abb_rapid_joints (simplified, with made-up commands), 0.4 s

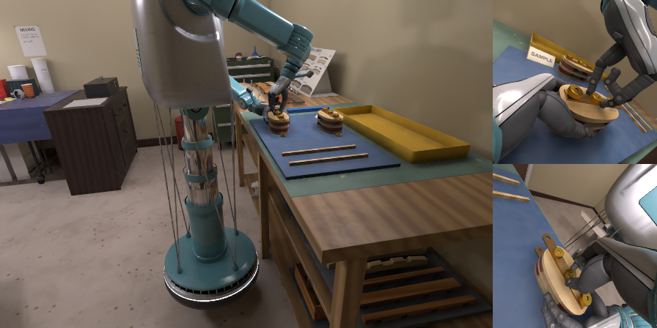R joints 62 12 -89 73 93 -100 -128, 335 -81 948, 0 0 -100, -98 -19 0, 7, tips 12 31 124, 16 63 125, 6 44 67. L joints 30 25 -83 75 20 14 97, 340 -61 901, -25 -92 -31, -97 24 7, 70, tips 16 -3 125, 22 -90 126, 5 -87 125. Torso joints 467. Base. Camera -218 -1164 1266, 32 85 -41, 93 -37 -5
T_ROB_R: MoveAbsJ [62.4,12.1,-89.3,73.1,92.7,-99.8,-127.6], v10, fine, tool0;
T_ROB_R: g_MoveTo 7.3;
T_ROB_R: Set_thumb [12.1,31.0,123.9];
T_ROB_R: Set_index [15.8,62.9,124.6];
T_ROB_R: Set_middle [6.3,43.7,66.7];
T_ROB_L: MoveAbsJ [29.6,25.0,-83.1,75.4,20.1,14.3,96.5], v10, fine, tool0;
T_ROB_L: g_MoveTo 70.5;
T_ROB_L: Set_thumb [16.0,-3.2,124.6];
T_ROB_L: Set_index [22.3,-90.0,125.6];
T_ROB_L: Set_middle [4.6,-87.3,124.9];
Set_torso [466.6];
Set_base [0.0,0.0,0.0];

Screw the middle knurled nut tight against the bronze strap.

T_ROB_R: MoveAbsJ [61.5,15.1,-87.5,74.3,95.5,-95.4,-119.9], v30, fine, tool0;
T_ROB_R: g_MoveTo 0.0;
T_ROB_R: Set_thumb [21.2,68.3,105.6];
T_ROB_R: Set_index [22.0,28.9,106.6];
T_ROB_R: Set_middle [6.3,44.7,63.0];
T_ROB_L: MoveAbsJ [29.7,24.8,-83.3,75.0,20.1,14.3,96.7], v10, fine, tool0;
T_ROB_L: g_MoveTo 55.2;
T_ROB_L: Set_thumb [16.0,-25.2,123.6];
T_ROB_L: Set_index [21.3,-74.0,125.6];
T_ROB_L: Set_middle [3.7,-83.5,124.7];
Set_base [0.0,0.1,0.0];
